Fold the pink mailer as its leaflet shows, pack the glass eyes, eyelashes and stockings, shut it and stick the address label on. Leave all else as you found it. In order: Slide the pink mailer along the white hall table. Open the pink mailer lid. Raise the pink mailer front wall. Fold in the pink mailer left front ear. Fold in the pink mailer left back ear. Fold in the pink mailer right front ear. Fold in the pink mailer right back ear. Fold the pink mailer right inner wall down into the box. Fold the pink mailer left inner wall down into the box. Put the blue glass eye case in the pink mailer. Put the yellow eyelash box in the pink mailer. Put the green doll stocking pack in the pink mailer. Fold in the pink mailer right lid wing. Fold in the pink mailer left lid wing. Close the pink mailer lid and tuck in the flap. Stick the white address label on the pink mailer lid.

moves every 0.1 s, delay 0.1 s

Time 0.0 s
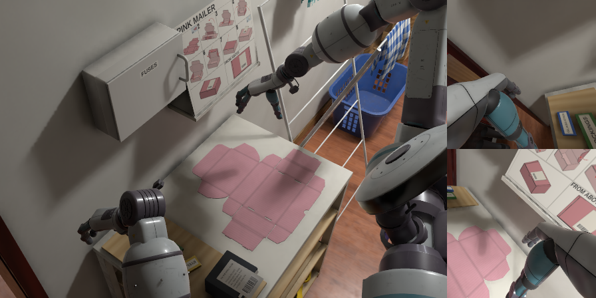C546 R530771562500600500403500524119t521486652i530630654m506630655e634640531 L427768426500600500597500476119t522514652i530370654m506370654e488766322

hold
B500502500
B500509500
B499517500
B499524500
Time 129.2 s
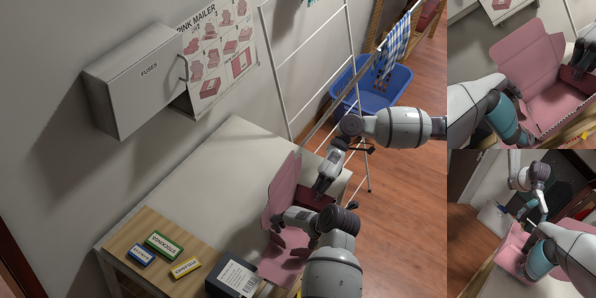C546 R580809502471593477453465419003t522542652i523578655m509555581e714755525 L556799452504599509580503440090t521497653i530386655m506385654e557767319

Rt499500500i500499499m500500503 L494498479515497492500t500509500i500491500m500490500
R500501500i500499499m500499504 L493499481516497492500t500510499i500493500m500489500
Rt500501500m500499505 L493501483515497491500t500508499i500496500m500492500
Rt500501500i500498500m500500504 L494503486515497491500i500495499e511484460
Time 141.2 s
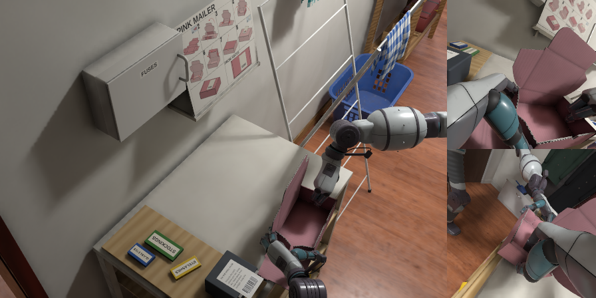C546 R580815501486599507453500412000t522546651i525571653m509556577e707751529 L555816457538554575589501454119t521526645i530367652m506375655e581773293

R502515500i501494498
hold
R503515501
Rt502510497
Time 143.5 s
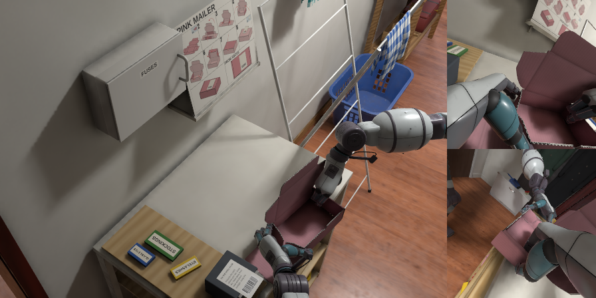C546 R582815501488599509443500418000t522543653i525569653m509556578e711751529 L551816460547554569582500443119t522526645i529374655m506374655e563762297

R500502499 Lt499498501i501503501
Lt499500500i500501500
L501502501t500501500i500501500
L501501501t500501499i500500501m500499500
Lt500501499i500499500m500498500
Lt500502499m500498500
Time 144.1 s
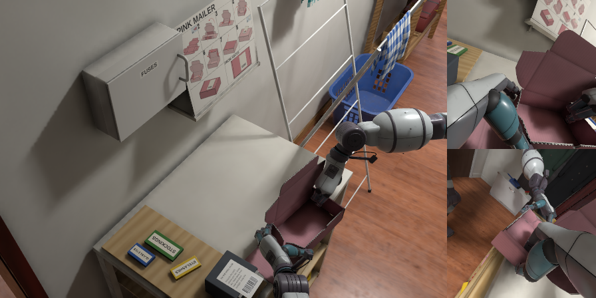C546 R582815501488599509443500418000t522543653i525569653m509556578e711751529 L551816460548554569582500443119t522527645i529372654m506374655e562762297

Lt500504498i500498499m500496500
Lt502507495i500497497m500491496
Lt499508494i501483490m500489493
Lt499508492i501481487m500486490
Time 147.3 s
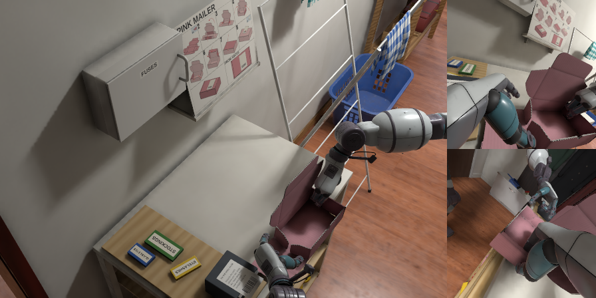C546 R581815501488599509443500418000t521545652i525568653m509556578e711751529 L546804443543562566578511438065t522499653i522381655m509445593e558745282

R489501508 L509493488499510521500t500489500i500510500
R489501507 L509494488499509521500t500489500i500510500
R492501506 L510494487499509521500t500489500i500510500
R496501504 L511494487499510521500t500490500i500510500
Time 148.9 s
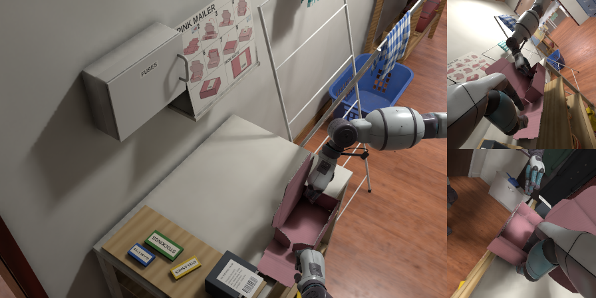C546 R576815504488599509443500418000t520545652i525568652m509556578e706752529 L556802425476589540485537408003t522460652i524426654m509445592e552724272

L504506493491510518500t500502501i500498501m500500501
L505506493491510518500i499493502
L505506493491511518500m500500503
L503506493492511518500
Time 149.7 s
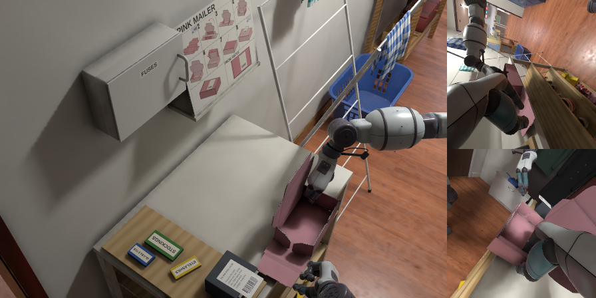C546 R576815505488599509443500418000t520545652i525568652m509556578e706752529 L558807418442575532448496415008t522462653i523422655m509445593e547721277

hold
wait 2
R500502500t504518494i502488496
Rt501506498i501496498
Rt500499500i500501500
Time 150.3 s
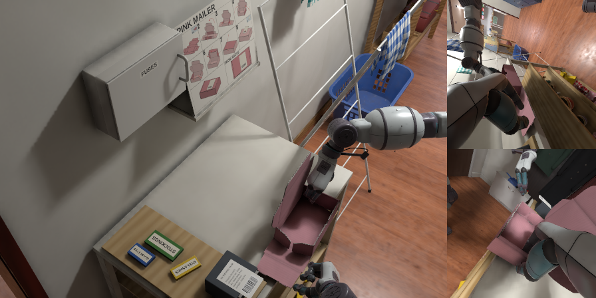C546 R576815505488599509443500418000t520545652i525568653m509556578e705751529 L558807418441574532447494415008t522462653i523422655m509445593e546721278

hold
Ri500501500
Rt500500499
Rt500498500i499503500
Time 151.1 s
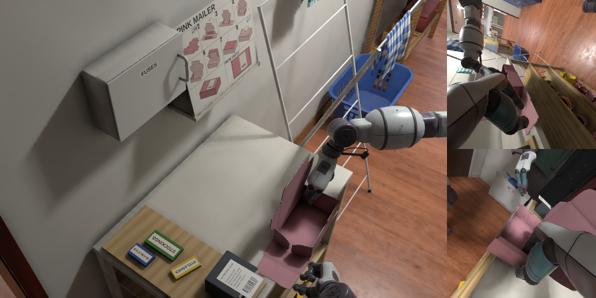C546 R576814504488599509443500418012t520535653i523580654m509554582e706751530 L558807418441574532447494415008t522462653i523422655m509445593e546721278

R504467497500501500500t501499500i499509500m500500507 L501501500500500501500
R502472492499505500500t501505500i500503500 L504505499500498502500
R499482488498510500500t501513498i501488499m500500499 L508509499500496503500
R495491482497518500500t502521496i503477497m500499496 L511511499501495504500
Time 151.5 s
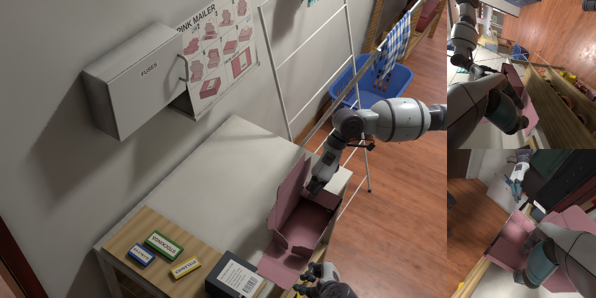C546 R578803503487599509441500419026t521528653i521595654m509554592e708747532 L558808418440574532447494415008t522462653i523422655m509445593e547722278

R492495476497524500500t502523494i504474495 L512511499501495505500
R491498472496527500500t499489502i499506501m500500503 L511511499501495505500
R490499472496529501500t498483504i498511503 L509509499501496504500
R492505477496530501500t499481504i498513503m500501503 L506506499
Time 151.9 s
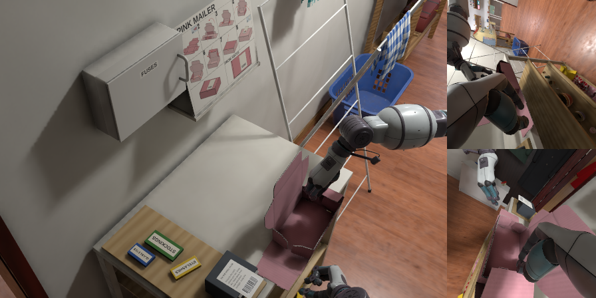C546 R575799493491599507417496444000t523548649i524574651m509553590e710751529 L563813417433569527455491411008t522462653i523422655m509445593e550731279

R494512483497531500500t500493501 L503502500500499501500
R497520490497531500500
R498526496498531500500
R500530499498528500500
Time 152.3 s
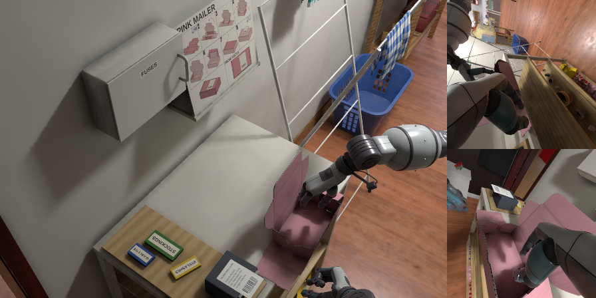C546 R573802485493600504402494481019t522530653i523586654m509554593e711764518 L565814417431568526457491410008t522462653i523422655m509445593e551734280

R500530499499524499500
R500526499500515499500
R500521500501507500500
R501517501
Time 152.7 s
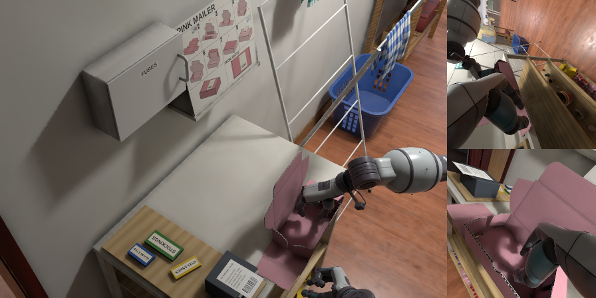C546 R572815485495600502402495521020t522530653i523586654m509554593e712776504 L565814417431568526457491410008t522462653i523422655m509445593e551734280

R501514500
R501513499 L500501500
hold
hold
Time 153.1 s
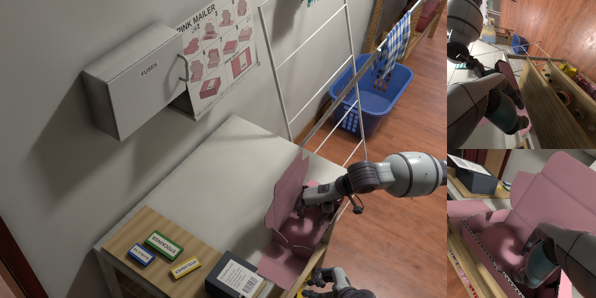C546 R573818485495600502403495523019t521531652i522587654m509554593e712777503 L565814417431567526457491410008t522462653i523422655m509445593e552734280

hold
Ri500499501
Rt501498502
L498499501
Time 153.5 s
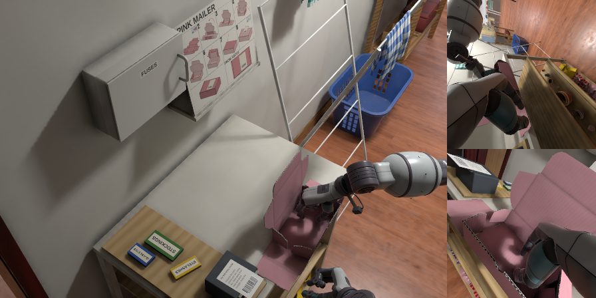C546 R572818485496600502403496523019t521531652i522587655m509554593e712777503 L565814417431568526457491410008t522462653i523422655m509445593e552734280

Rt501497502 L497499502
L497499502
hold
Rt501496501
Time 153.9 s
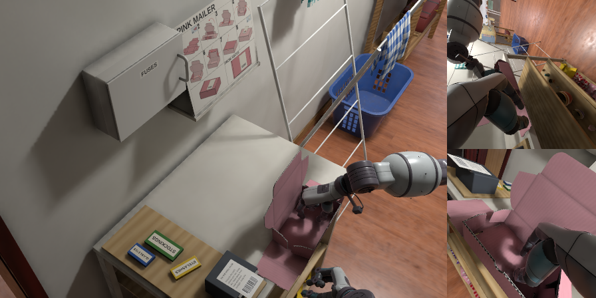C546 R572818485496600502403496523018t521531653i522586655m509554593e712777503 L564814417431568526457491410008t522462653i523422655m509445593e551734280

hold
Ri499500499 L498499502501499498500
Ri500500499 L497497503503499495500
L496494504505498491500
Rt502496501i500501500 L495491506508496485500
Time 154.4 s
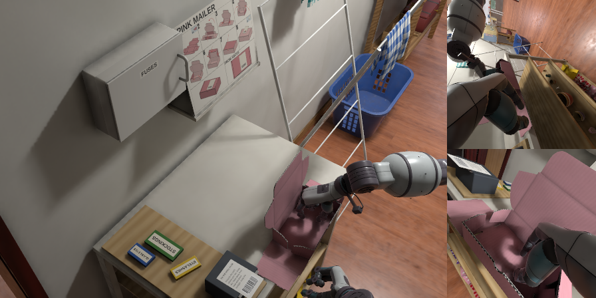C546 R572818485496600502403496523019t521531653i522586655m509554593e712777503 L564813417433569526458494409008t522462653i523422655m509445593e551733279

L494489508510494480500
L492488508512494478500
Rt502495500 L492488508513494478500
Ri499501500 L492489508512494478500
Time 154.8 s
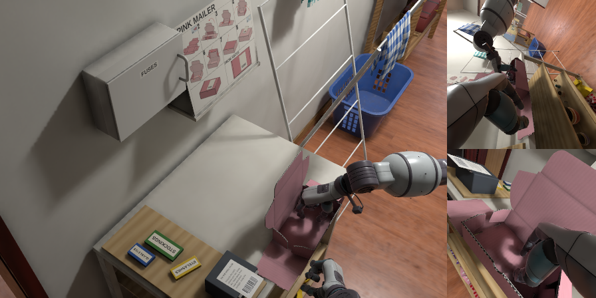C546 R572818485496600502403496523019t521530654i523586654m509554593e712777503 L563809420451581533467518407008t522462653i523422655m509445593e552728275

L492489508512494478500
L492490508513494478500
L492491508512493478500
L492492509511492478500
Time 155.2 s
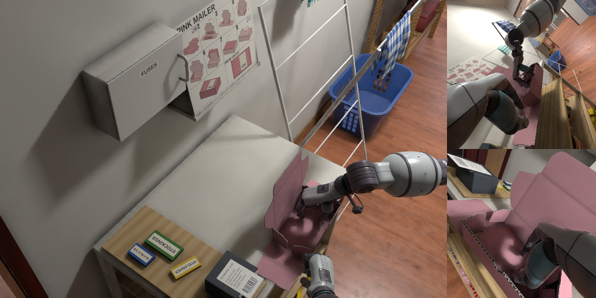C546 R572818485496600502403496523020t521530652i522586654m509554593e712777503 L561804424476586545486543411008t522462653i523422655m509445593e557728270

Rt502496502 L492493511510491477500
L491496511508490477500
Ri499501501 L490498513505489478500
Rt502495502 L490501514503488478500
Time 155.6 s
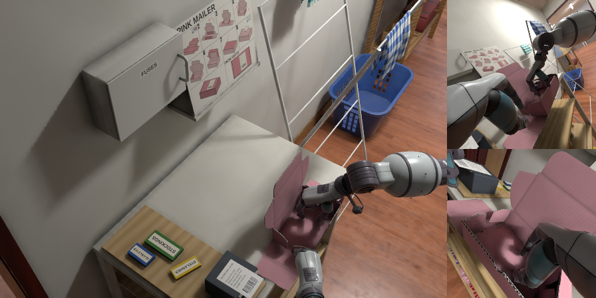C546 R572818485496600502403495523019t521530653i522586654m509554593e712777503 L559801428499583556515555418008t522462653i523422655m509445593e563736268

L490502515501488477500
L489503514499487477500e494507512
L489503515498487478500e492507513
L489505515497487478500
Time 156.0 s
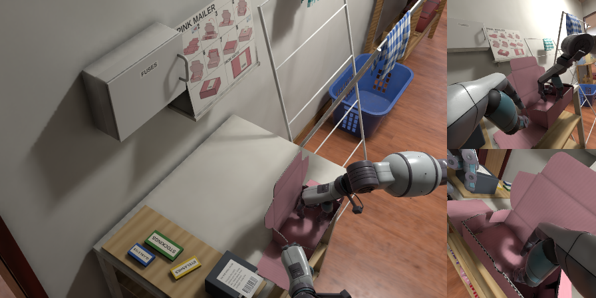C546 R572817485496600502403496523019t521530654i522586655m509554593e712777503 L555801434517579559547546425008t522462653i523422655m509445593e563740272

L489505515497487478500
L489503515497487478500
Ri500501499 L490504514497487479500
Rt502494500 L490505513498488480500
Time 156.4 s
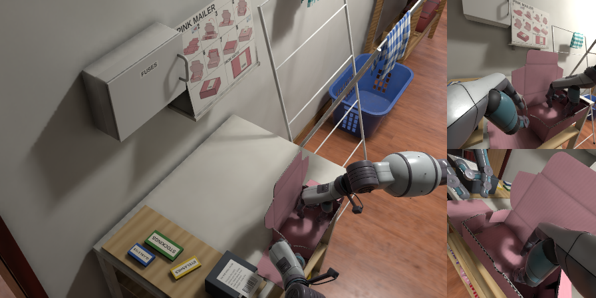C546 R572817485496600502403496523020t521530654i522586655m509554593e712777503 L552802440532572561573522435008t522462653i523422655m509445593e559744278

L492504511498490483500
L494502508498493488500
L497501505499496494500
L498501502
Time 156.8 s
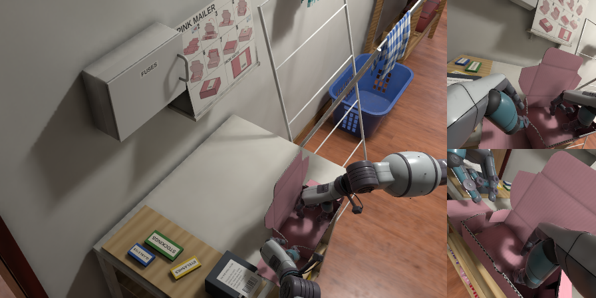C546 R572818485496600502403496523021t522529653i522587654m509554593e712777503 L549803445541565564585500447008t522462653i523422655m509445593e558747283

hold
hold
Rt501496502i499500501
hold
hold
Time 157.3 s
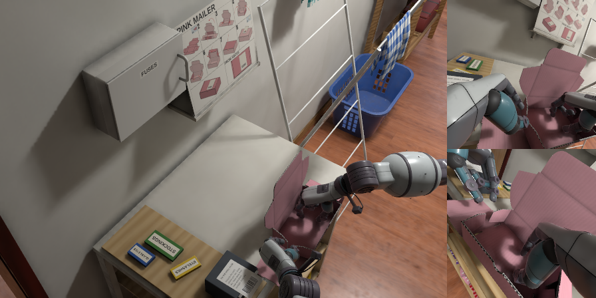C546 R572818485496600503403495523021t522529653i522587654m509554593e712777503 L549803445541564565585499448008t522462653i523422655m509445593e559748283

L500503501
hold
hold
hold
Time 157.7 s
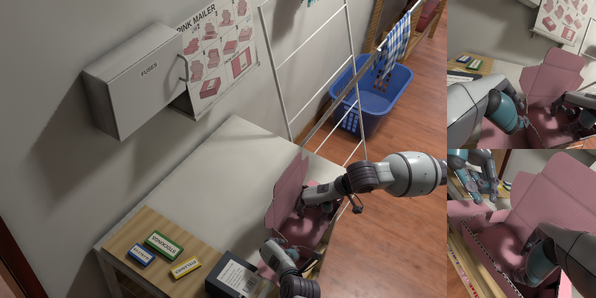C546 R572817485496600502403496523020t521530653i522586655m509554593e712777503 L549804445541564565585499448008t522462653i523422655m509445593e559748283

Lt500503500i499495500m500500501
Lt499521503i499481500m499496512
Rt501495501 Lt497548499i500446492m497466541
Lt497566485i501432480m496428543
Ri500500499 Lt499557477i503443476m498407523
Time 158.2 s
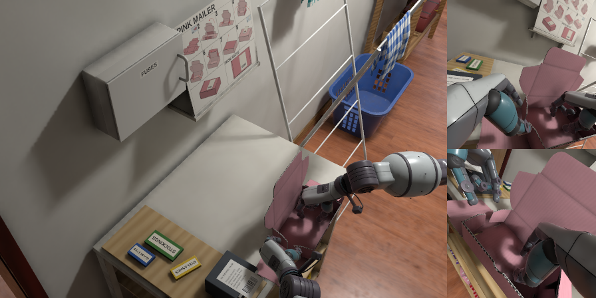C546 R572817485496600502403496523020t521530653i522586655m509554593e712777503 L549804445541564565585499448046t520484656i522398655m507439611e559748283

Lt500534480i507471483m500433500
Lt502516487i506489492
Lm501486494
hold
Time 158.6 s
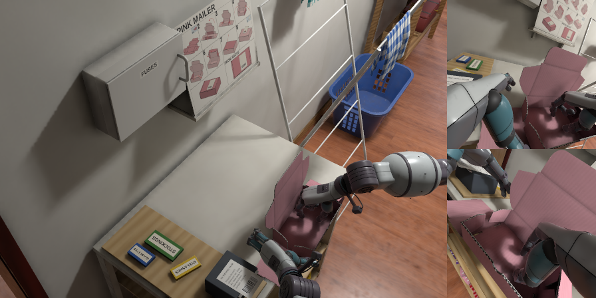C546 R572817485496600502403495523020t521530653i522586654m509554593e712777503 L549804445541564565585499448119t519542634i529341632m505347635e559748283

Lt501501499
hold
L500504503501500499500
L503510508502500498500
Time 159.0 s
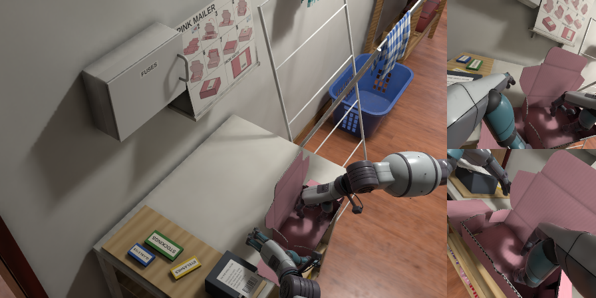C546 R572817485496600502403495523020t521530653i522586654m509554593e712777503 L549804445541564565585499448119t521545630i530340631m506340632e559748283

Ri499500501 L506518514505500496500
L510524520508500494500
Rt501495500 L511525520510499493500
L509520518510499494500
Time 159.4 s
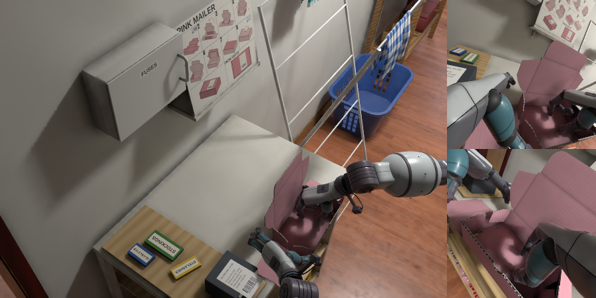C546 R572817485496600502403496523020t521530653i522586655m509554593e712777503 L552810451545557569585498447119t521545630i530340631m506340632e562756288

L508515514508500495500
L507511512507500496500
L504507509505499497500
Rt501496502 L502504504
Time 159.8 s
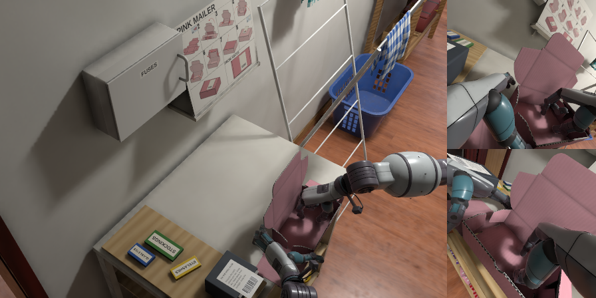C546 R572818485496600502403495523020t521529652i522586655m509554593e712777503 L556816458548544576585498447119t521545630i530340631m506340632e567764293

hold
Ri500500499
hold
Ri500500499 Lt500496503i500504504m500504504
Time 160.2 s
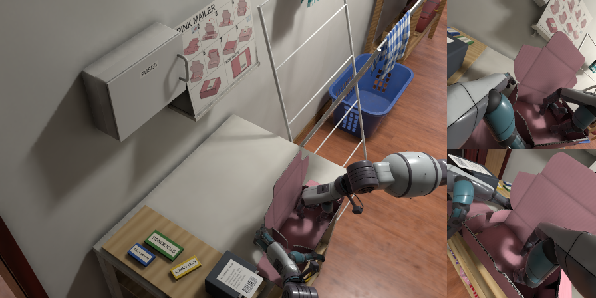C546 R572818485496600502403495523020t521530653i522586655m509554593e712777503 L556817459548542577585498448119t521545630i530340631m506340632e569766294

Lt500493506i500507507m500507507
Lt500500499i500510509m500510509
Li500511509m500511509
L499501501i500511509m500511509
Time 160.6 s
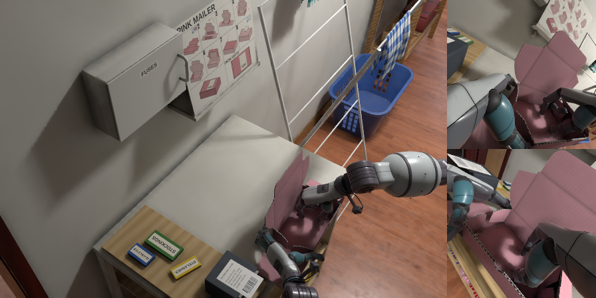C546 R572818485496600502403496523020t521530653i522586654m509554593e712777503 L557817458548542577585498448119t521542633i530347637m506346638e569766294

Lt500501499i500511508m500511508
Ri499500501 Li500511508m500511508
Lt500498502i500502501m500501500
Lt500492506i500505501m500500498
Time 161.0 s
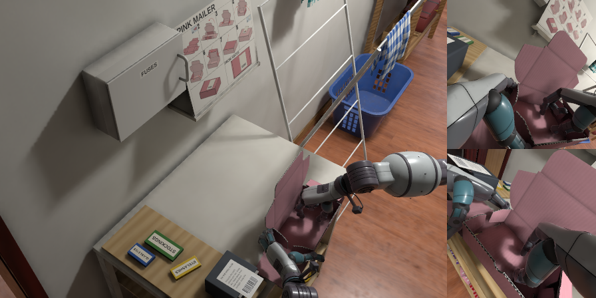C546 R572818485496600502403496523020t521530653i522586654m509554593e712777503 L556817459548542577585498448119t521544630i529359648m506360649e569766294

Lt500486510i500510502m500502498
Lt500487508m500504500
Ri500501500 Lt500491505m500504502
L499501502t500499500i500501501m500501502
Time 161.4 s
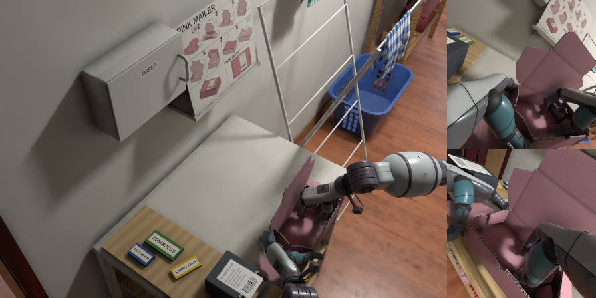C546 R572817485496600503403495523020t521530653i522586655m509554593e712777503 L556817458548542577585498448119t521535637i529368650m506363648e569766294

Lt500503498i500498500m500499501
L499500502t500503498m500498500
Lm500499500
L500500502t501497502
hold
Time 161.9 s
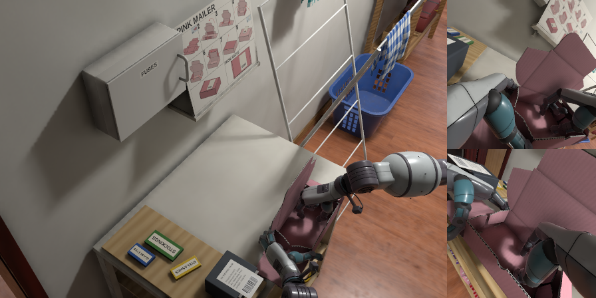C546 R572818485496600502403496523020t521530653i522586655m509554593e712777503 L556817458548542577585498448119t520538635i529366650m506363650e569765294

L500500501
L499499501t502498501
hold
Lt502499501
L500500501
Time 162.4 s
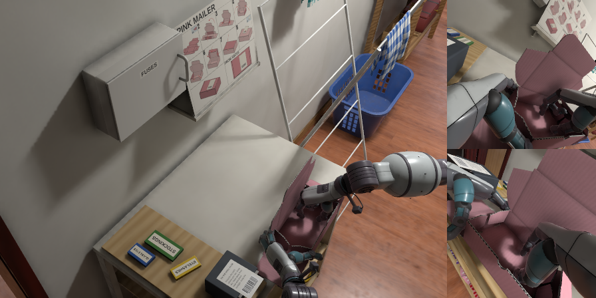C546 R572818485496600502403496523020t521530653i522587655m509554593e712777503 L556816458548542577585498447119t520536636i529365650m506363650e569765293

Rt502495501 L500499501
hold
hold
Ri500499500 L499500501
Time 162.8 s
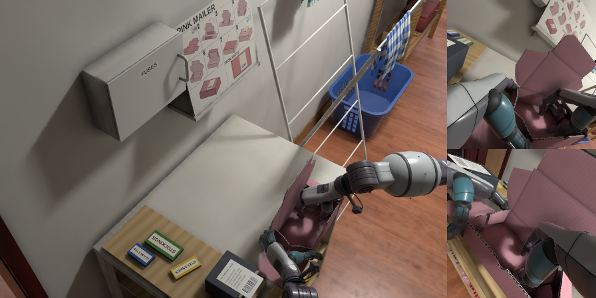C546 R572818485496600502403496523020t521530653i522587655m509554593e712777503 L556816458548542577585498448119t519536636i529365650m506363650e569765293

hold
Rt502496501
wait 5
R502505499t502492501i500503500
R503495499t502488501i499507500
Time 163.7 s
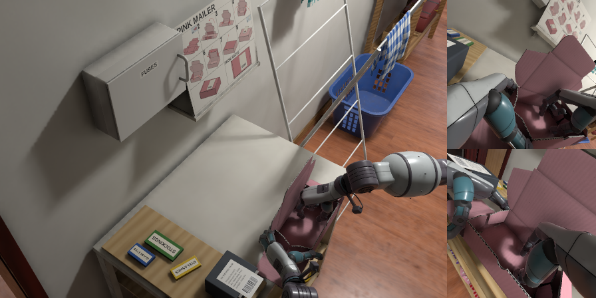C546 R572818485496600502403496523019t521530653i523586655m509554593e712777503 L556815458548542577585498448119t520536636i529365650m506363650e569765293

R503475498t502482500i499510499 L500500501
R504457498t499488499i499511499
R506457500500495502500t498492499i499511500
R508467504499489503500t499494500i500511501 Lt500499501
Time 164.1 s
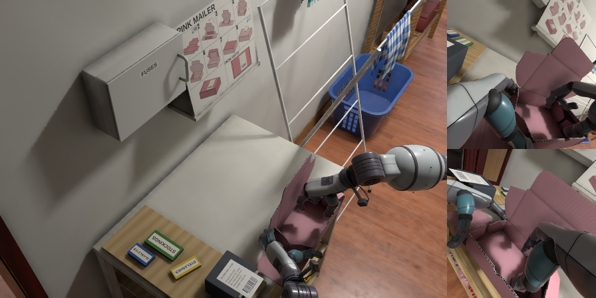C546 R574805484494600503403494522042t523513653i521598654m509554593e712776505 L556815458548542577585498448119t521535637i529365650m506363650e569765293

R509477508498484505500t499495500i500508500 Lt500498501i500501501m500501500
R510485511497480507500i500505500 Lt500498501i500502501
R510490512497479508500 Lt500497501
R510492512497478508500 Lt500497502i500503501m500501501
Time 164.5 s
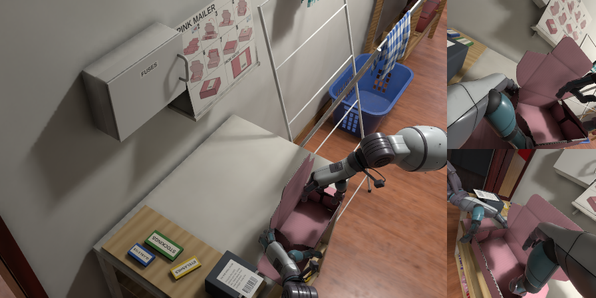C546 R577795487486599499401486497052t521508653i521608655m509554593e719765516 L556815458548542577585498448119t521534638i529366650m506363650e569765293

R510494512497478507500 L500501500m500502501
R510494514496478508500 L500501500
R510495514496479508500 Lt500498501
R509496515496480509500
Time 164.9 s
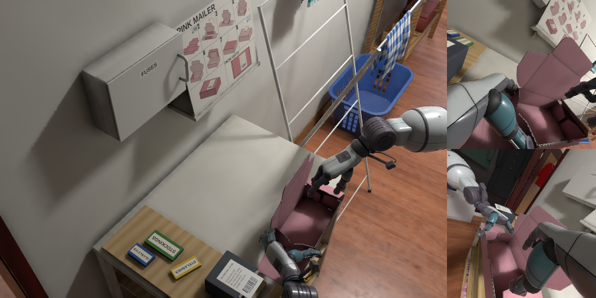C546 R581791492476597490410474466053t521508653i521608655m509554593e727749527 L556815458548542577585498448119t521532639i529368651m506365650e569765293

R509499515495480509500
R509503515495480510500
R509507516495481512500 Li500502501
R510510517494482513500 Lt500498502
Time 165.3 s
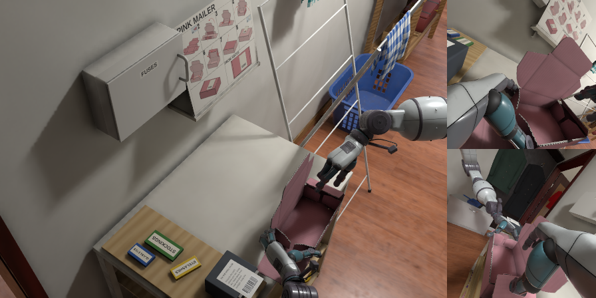C546 R585791498468592477428460443053t521508653i521608655m509554593e731743530 L556815458548542577585498448119t521531639i529368651m506365651e569765293

R510515518493483513500 Lm500501500
R510519519492484514500 Li500502500
R509521518492485514500
R508521515493487513500
